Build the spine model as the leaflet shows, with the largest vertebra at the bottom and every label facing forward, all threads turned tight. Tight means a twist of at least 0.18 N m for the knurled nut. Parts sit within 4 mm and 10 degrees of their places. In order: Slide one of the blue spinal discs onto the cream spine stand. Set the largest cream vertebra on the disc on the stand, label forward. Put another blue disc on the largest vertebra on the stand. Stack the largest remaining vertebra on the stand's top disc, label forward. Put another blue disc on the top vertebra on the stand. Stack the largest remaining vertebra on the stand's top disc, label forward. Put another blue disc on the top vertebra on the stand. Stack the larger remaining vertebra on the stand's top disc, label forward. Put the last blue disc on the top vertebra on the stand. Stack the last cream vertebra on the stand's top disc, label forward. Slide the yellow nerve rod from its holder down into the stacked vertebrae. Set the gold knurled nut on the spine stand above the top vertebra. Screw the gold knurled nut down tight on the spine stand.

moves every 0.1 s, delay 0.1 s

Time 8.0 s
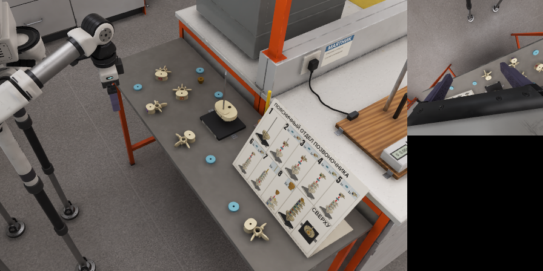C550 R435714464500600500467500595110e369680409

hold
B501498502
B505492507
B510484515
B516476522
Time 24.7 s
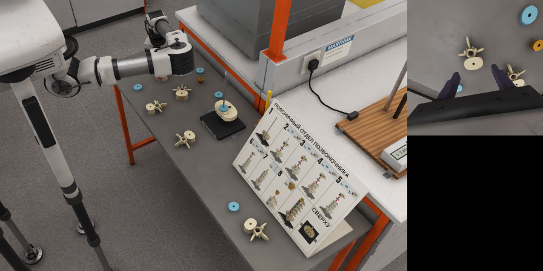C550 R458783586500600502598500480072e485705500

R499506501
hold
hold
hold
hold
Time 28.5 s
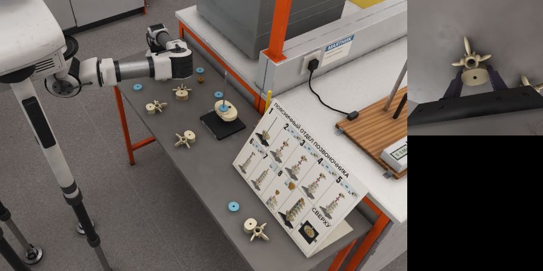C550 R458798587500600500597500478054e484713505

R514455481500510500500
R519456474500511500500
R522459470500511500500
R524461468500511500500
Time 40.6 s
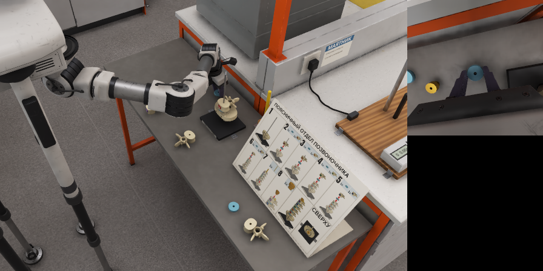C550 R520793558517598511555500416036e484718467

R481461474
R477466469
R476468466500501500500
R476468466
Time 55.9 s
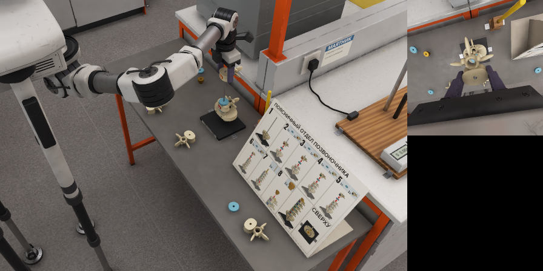C550 R523740518507600504552500415050e470683440

R501508500510500483500
R501508500510500484500
R501508500510500484500
R501508500510500484500
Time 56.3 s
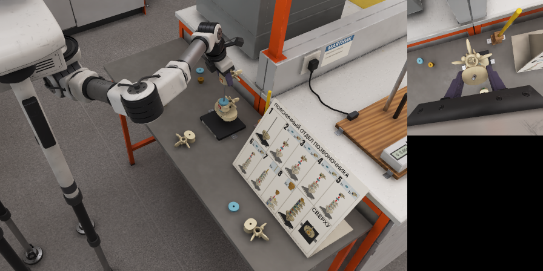C550 R524743518530594518553500415050e464686428

R501508500510500484500
R501508500510500484500
R501510500509500484500
R500520500507500488500
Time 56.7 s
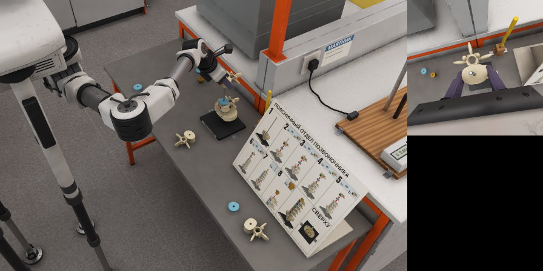C550 R524747518550581531552500415050e457693419

R500531500505500493500
R499538499
R499537499
R499528499499500500500
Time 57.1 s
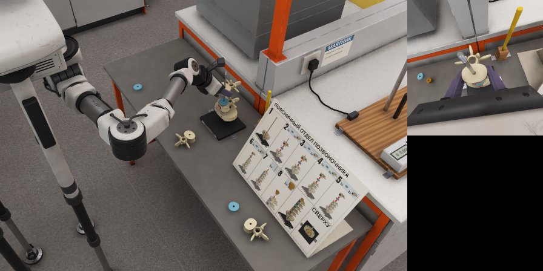C550 R524760519559572537553501415050e455709414

R499517500
R500508499
R500504499500500501513
hold
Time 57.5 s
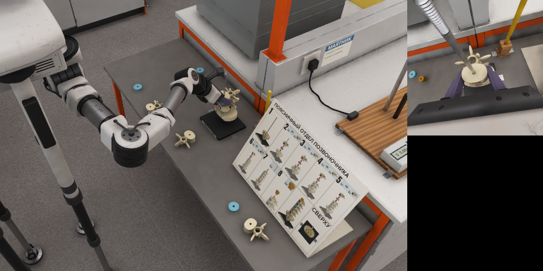C550 R524766519559572537553500415050e455712415

hold
hold
R500500500
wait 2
R491491495
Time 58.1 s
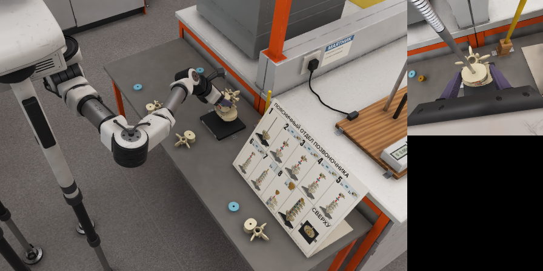C550 R524767518559572537553500415063e455712415

R481481488
R471475480498500502500e476473483
R468477474497500505497e471467482
R479491464495499508500e468468482
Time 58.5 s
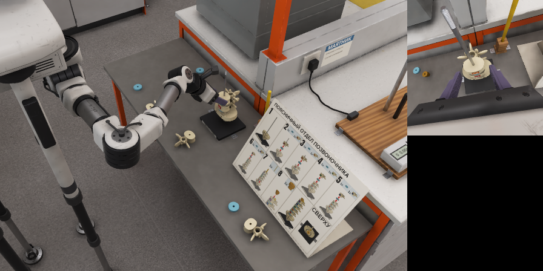C550 R517760514558573536553500415063e449707410

R495505454494499510500
R506514448494500511496
R510515447494500510500
R511516448494500510497
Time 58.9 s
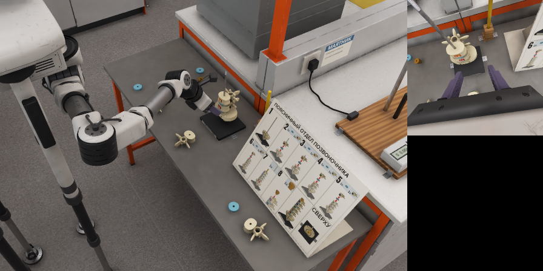C550 R513760496548582530553500415058e437696404

R511516448494500510500
R511516448494500510500
R511516447494499510500
R511516448493499509500
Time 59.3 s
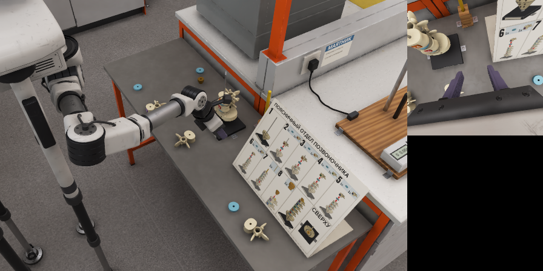C550 R518767474536591523553500415055e432694402

R511516448493500509500
R511515448494500510500
R510516448494500510500
R510515448493500509500
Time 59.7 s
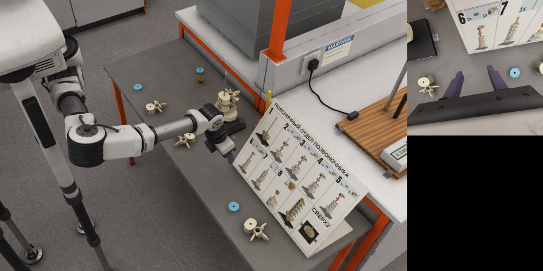C550 R523773452522596515554501416055e433696402

R510515448493500509500
R511517449493500510500
R509520453494500510500
R506522468494500508500
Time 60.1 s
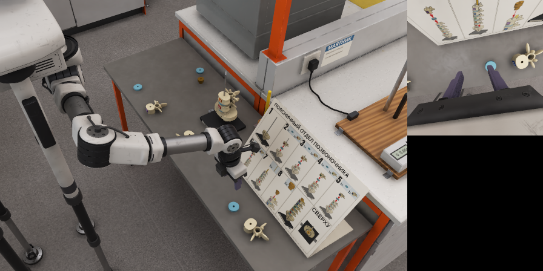C550 R527780431509599506554501416055e438698404

R502522484495500505500
R501515495497499503500
hold
hold
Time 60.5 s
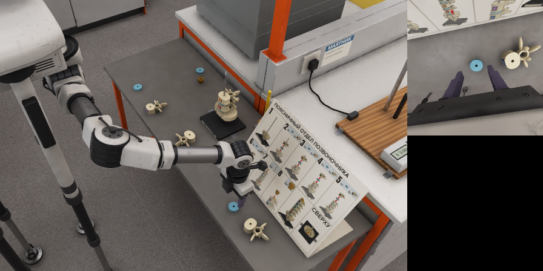C550 R529788422500600500555501416055e444703407

hold
hold
hold
hold
R500513499
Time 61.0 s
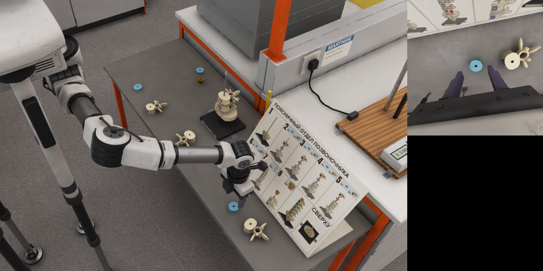C550 R529788422500600500555500417055e445703407

R499526498
R499529499
R500521500
R500512500
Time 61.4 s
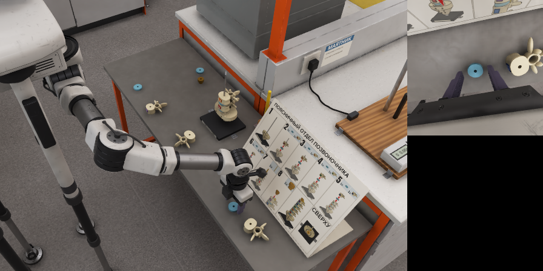C550 R529797421499600500555500417055e445707408

R500506500
hold
hold
R500500500500501500497
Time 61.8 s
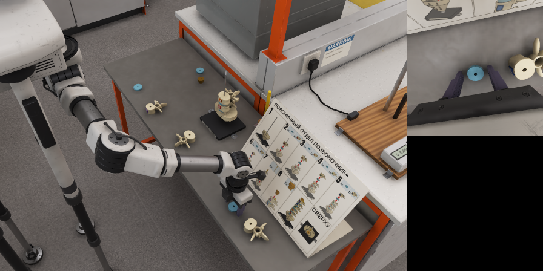C550 R529800421500600500555500417055e446709408

hold
R500500500500500500500
hold
R500500500500500500497
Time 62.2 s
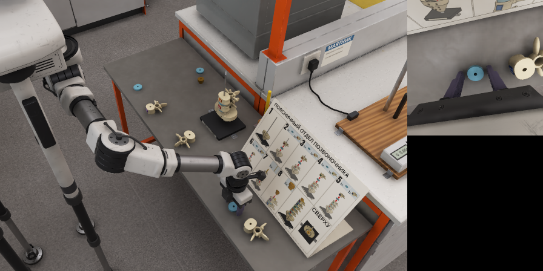C550 R529800421500600500555500416052e446709408

hold
R500500500500500500497
hold
R500500500500500500497
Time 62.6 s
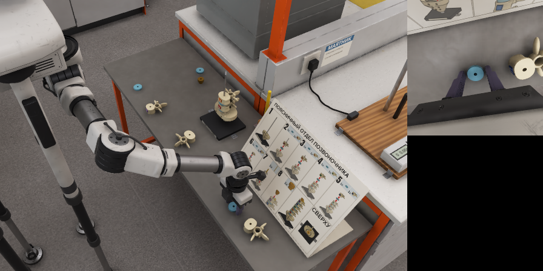C550 R529800421500600500555500416046e446709408

hold
R500500500500500500497
hold
R500499500500500500497
